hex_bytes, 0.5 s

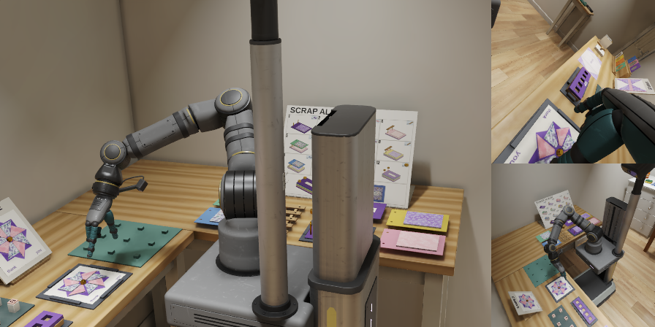R -373 629 1240, 0 100 0, -42 0 -91, 59, tips 13 -10 103, 13 86 105, 6 36 62. Base. Camera 734, -2 34 94, 100 5 0

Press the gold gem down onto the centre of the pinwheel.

8537F27B180080080042B800800800800800800800800800800800800
